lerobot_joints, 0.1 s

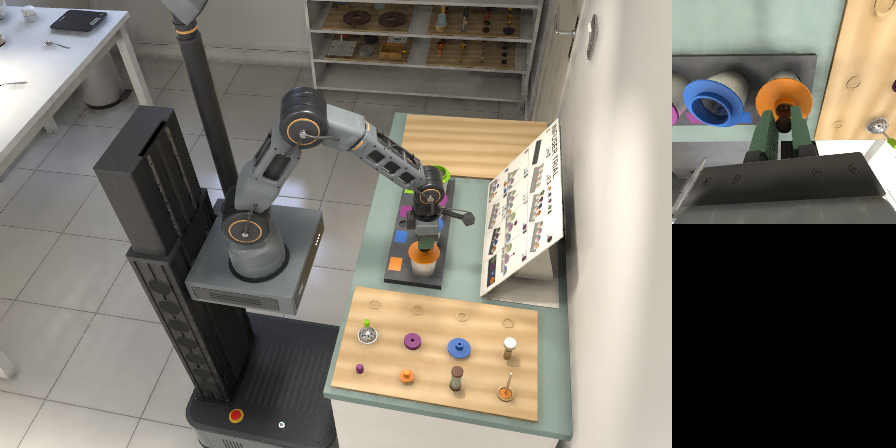R joints -15 25 111 0 44 4, 473 108 126, 0 0 -100, 19 -98 1, 19. Torso joints 480. Base. Camera 566 -885 1268, -21 65 -73, 97 23 -8
{"j1.pos": -14.8, "j2.pos": 25.3, "j3.pos": 110.8, "j4.pos": -0.4, "j5.pos": 43.8, "j6.pos": 4.4, "grip.pos": 20, "t1.pos": 480.0, "forward.pos": 0.0, "left.pos": 0.0, "turn_left.pos": 0.0}

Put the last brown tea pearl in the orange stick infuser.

{"j1.pos": -14.7, "j2.pos": 25.6, "j3.pos": 110.8, "j4.pos": -0.4, "j5.pos": 43.3, "j6.pos": 4.3, "grip.pos": 18, "t1.pos": 479.9, "forward.pos": -0.2, "left.pos": 0.0, "turn_left.pos": 0.0}
